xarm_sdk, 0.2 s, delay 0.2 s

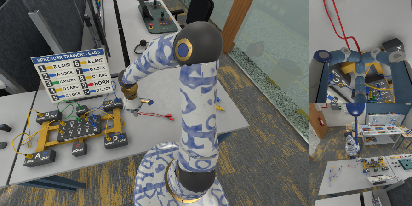R 417 145 942, -2 -1 -100, -58 81 0, 0, tips 0 -8 134, 5 6 133, -7 3 133. Base. Camera 11 134 1586, 56 -13 -81, -23 -97 0
arm.set_servo_cartesian([417.2, 144.8, 941.8, 179.8, -0.9, -144.5])
arm.set_gripper_position(0)
arm.move_thumb(0.0, -8.2, 134.0)
arm.move_index(5.3, 5.6, 132.9)
arm.move_middle(-7.2, 3.0, 133.1)
base.move(0.0, 0.0, 0.0)

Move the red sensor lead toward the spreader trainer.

arm.set_servo_cartesian([416.8, 162.0, 925.2, 179.6, 0.0, -127.8])
arm.move_thumb(0.0, 2.3, 126.0)
arm.move_index(-6.2, -3.6, 122.1)
arm.move_middle(6.5, -3.7, 122.0)
base.move(0.0, 0.1, 0.0)
